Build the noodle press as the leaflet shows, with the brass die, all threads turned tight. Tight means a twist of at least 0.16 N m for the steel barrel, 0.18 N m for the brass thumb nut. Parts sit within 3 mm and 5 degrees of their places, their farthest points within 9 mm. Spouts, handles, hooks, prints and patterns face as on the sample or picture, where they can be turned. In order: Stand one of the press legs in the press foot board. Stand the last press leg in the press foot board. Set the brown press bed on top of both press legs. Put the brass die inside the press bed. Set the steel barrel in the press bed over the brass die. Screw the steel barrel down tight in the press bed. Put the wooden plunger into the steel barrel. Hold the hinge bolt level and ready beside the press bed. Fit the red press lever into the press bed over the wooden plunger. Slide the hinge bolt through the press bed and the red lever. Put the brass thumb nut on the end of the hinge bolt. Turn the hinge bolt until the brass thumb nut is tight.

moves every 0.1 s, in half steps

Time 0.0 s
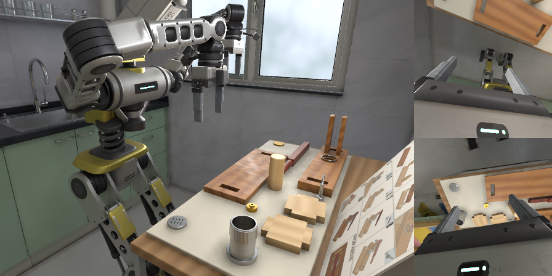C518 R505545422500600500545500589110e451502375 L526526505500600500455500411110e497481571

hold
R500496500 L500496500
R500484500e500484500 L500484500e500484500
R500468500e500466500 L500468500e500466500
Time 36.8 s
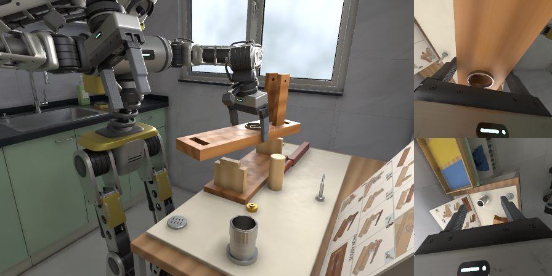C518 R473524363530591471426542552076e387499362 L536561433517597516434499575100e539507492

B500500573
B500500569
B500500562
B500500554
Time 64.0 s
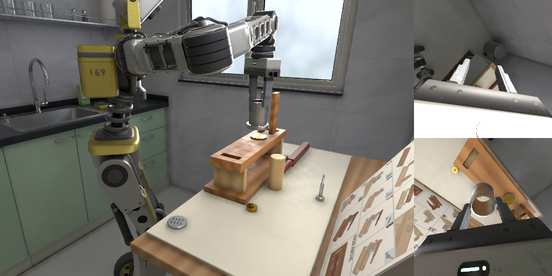C518 R542540443500600500457500590057e506502383 L510524587539590519591460504058e433497616

B500500563
B500500556
B500500547
L502500498 B500500539
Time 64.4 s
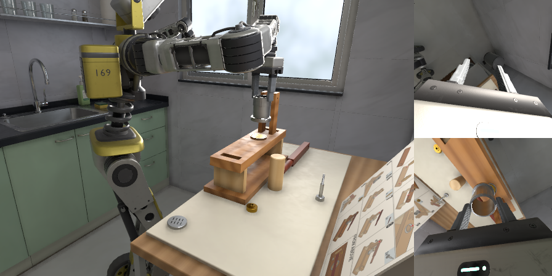C518 R548540464500600500442500582057e523502398 L492524600535590526589460520058e410497615

B500500529
R500498498 B500500519
B500500508
R498498496
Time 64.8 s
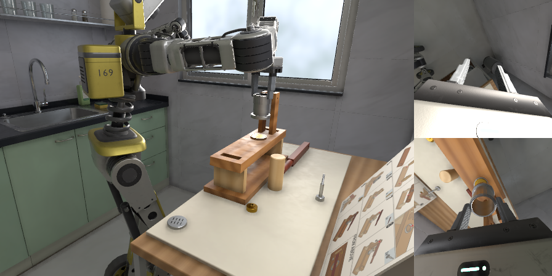C518 R549540471500600500437500578057e528502404 L484525604533590528588460525058e402497614

hold
hold
L500500500
hold
hold
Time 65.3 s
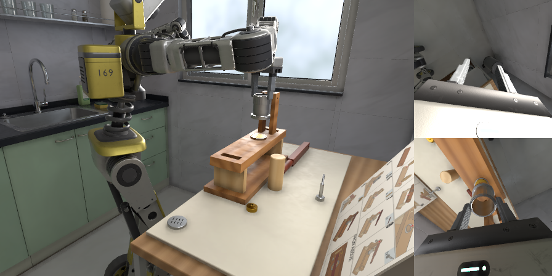C518 R549540471500600500437500578057e528503403 L485525603533590528588460525058e403497614

R500508498
R498522496
R499544492500502500500
R499556490
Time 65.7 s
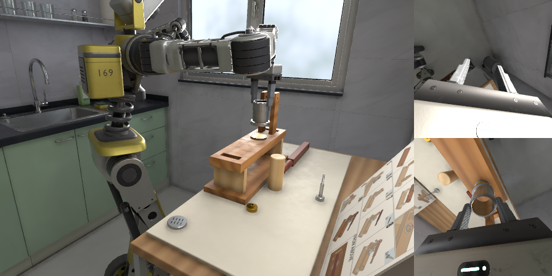C518 R549547469500600500438500578057e527504402 L485525603533590528588460525058e403497614

R499548492500502500500
R498530498
R498514500
R500502500
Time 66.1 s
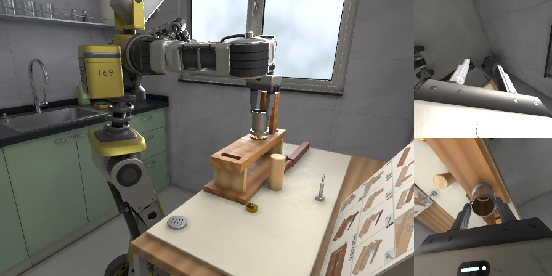C518 R548554469500600500438500579057e526506400 L485525604533590528588460525058e403497614

hold
hold
R500500500
R498502500
R498504500
